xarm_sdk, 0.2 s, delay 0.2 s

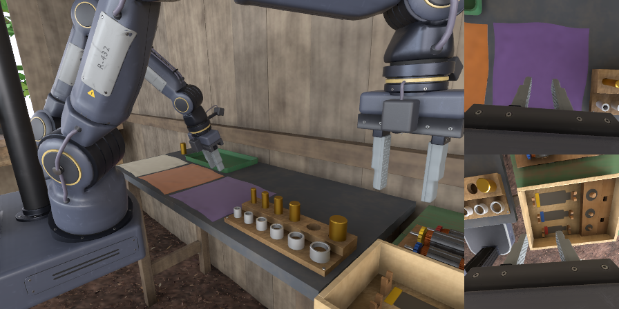R 359 -623 214, 0 0 -100, 0 -100 0, 47. L 434 -71 108, 35 0 -94, 0 -100 0, 33. Base. Camera -17 -752 359, 58 77 -26, 79 -62 -6
right.set_servo_cartesian([359.4, -623.0, 214.4, -180.0, 0.1, -0.1])
right.set_gripper_position(366)
left.set_servo_cartesian([434.4, -70.5, 108.0, 179.9, -20.2, -0.2])
left.set_gripper_position(256)
base.move(0.0, 0.0, 0.0)

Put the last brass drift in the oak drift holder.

right.set_servo_cartesian([359.3, -623.1, 214.3, -180.0, 0.1, -0.1])
left.set_servo_cartesian([464.8, 21.1, 106.9, 180.1, -20.2, -0.2])
left.set_gripper_position(271)
